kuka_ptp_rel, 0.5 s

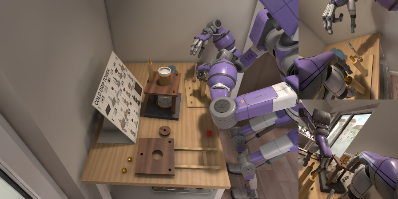R joints 34 26 44 120 96 -96 -42, 408 -292 197, 37 47 -80, 50 63 60, 76, tips 15 1 125, 24 92 126, 6 92 126, -10 40 66. L joints 99 11 -82 121 43 -82 54, 370 -142 119, 0 0 -100, -64 77 0, 36, tips 15 -22 124, 24 -73 126, 6 -72 125, -10 -40 66. Torso joints 363. Base. Camera 586 770 827, 8 -73 -68, -100 -6 -5

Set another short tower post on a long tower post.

L: PTP_REL {A1 -0.66, A2 0.12, A3 -0.54, A4 -0.25, A5 -0.87, A6 0.50, A7 -0.12}
L: GRIP(24.9)
L: SET_thumb({thumb_x -0.2, thumb_y -5.3, thumb_z 0.1})
L: SET_index({index_x 0.0, index_y 7.1, index_z -1.0})
L: SET_middle({middle_x 0.0, middle_y 4.7, middle_z 0.0})
